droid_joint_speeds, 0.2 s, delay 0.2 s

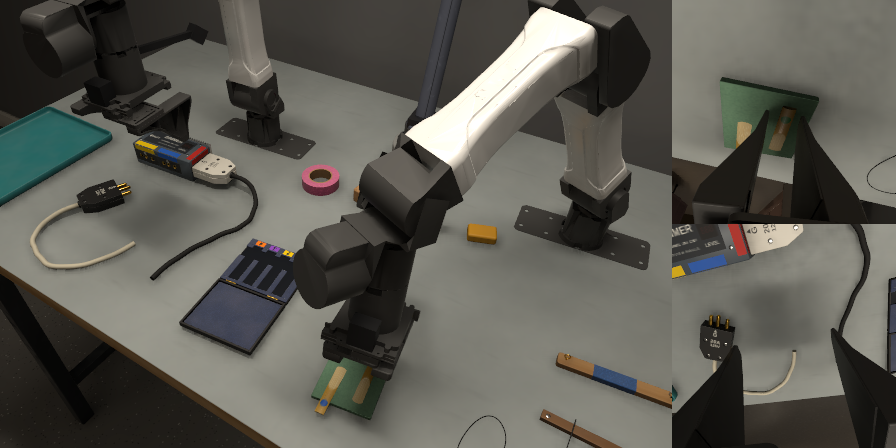R joints -1 4 93 84 90 0, 300 -305 154, -2 1 -100, 2 100 1, 75. L joints 27 30 87 49 97 32, 429 106 23, 25 1 -97, -10 99 -2, 25. Camera 778 236 575, -66 -34 -67, -47 88 0

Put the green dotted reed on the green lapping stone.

[0.00, 0.00, 0.00, 0.00, 0.00, 0.00, 0.00, 0.00, -0.41, -0.05, 0.40, 0.00, 0.00, 0.67]
